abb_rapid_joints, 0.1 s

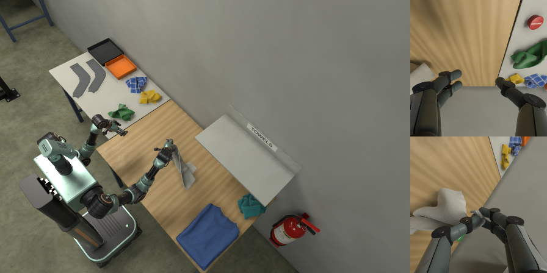R joints 33 -4 106 22 -101 -36, 631 -120 309, 55 43 -71, 44 58 69, 0, tips 0 -5 141, 12 8 145, -12 9 145. L joints 10 -2 135 2 -113 -95, 488 221 241, 53 -6 -85, 11 99 0, 60, tips 0 39 145, 12 -38 147, -12 -38 147. Torso joints 761. Base. Camera 61 -795 1944, 41 30 -86, 71 -69 10
T_ROB_R: MoveAbsJ [33.0,-3.7,106.1,22.1,-100.5,-35.9], vmax, fine, tool0;
T_ROB_R: g_MoveTo 0.0;
T_ROB_R: Set_thumb [0.0,-5.4,141.1];
T_ROB_R: Set_index [11.5,8.0,144.9];
T_ROB_R: Set_middle [-11.5,9.1,144.6];
T_ROB_L: MoveAbsJ [10.3,-1.8,134.7,1.7,-113.1,-95.2], vmax, fine, tool0;
T_ROB_L: g_MoveTo 59.9;
T_ROB_L: Set_thumb [0.0,39.2,145.3];
T_ROB_L: Set_index [11.5,-38.0,146.6];
T_ROB_L: Set_middle [-11.5,-37.7,147.0];
Set_torso [760.7];
Set_base [0.0,0.0,0.0];

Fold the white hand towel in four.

T_ROB_R: MoveAbsJ [36.2,-2.9,106.3,26.7,-100.5,-25.0], vmax, fine, tool0;
T_ROB_R: Set_thumb [0.0,16.9,126.6];
T_ROB_R: Set_index [11.5,-12.4,134.3];
T_ROB_R: Set_middle [-11.5,-11.5,133.7];
T_ROB_L: MoveAbsJ [10.3,-1.7,134.7,1.8,-113.1,-95.2], vmax, fine, tool0;
T_ROB_L: g_MoveTo 60.1;
T_ROB_L: Set_thumb [0.0,39.4,145.3];
T_ROB_L: Set_index [11.5,-38.3,146.6];
T_ROB_L: Set_middle [-11.5,-38.0,147.0];
Set_base [0.0,-0.3,0.0];
